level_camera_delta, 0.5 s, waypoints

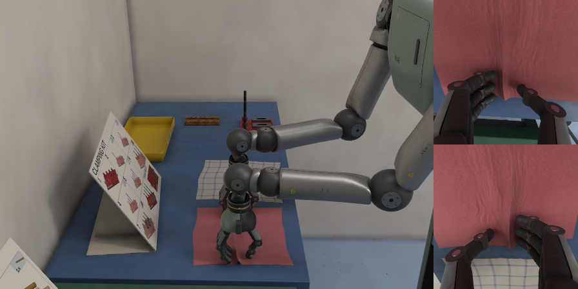R 52 841 1286, -1 100 0, -100 -1 3, 36, tips 0 -29 144, 23 26 146, 0 25 146, -23 26 146. L 44 841 1067, -1 100 0, 100 1 -4, 36, tips 0 29 144, 23 -24 146, 0 -25 146, -23 -24 146. Base. Camera 1699, -1 43 90, 100 2 0

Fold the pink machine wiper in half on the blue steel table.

R500506500500500501478t500515496i500491498m500492498r500492498 L500506500499500501484t500488498i500507499m500507499r500507499 B500500500
